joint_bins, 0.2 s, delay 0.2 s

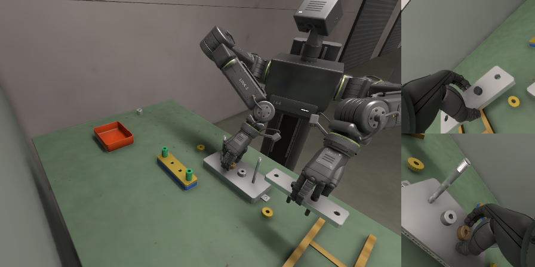R joints 120 18 -130 112 72 -71 110, 512 -97 892, -5 -14 -99, 95 -31 0, 43, tips 12 11 104, 20 67 105, 6 67 105, -8 33 56, -18 33 50. L joints 112 32 -108 81 89 -55 35, 645 120 1010, 0 0 -100, -95 30 0, 43, tips 12 -11 105, 20 -67 106, 6 -67 105, -8 -36 47, -18 -35 42. Torso joints 640. Camera 1062 68 1368, -74 -40 -54, -51 86 7

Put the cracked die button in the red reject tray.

127 128 128 128 127 128 129 112 128 133 128 128 123 128 127 123 128 128 128 128 128 128 128 128 128 128 128 128 128 128 89 128 128 128 128 128 128 128 128 128 128 128 128 128 128 128 128
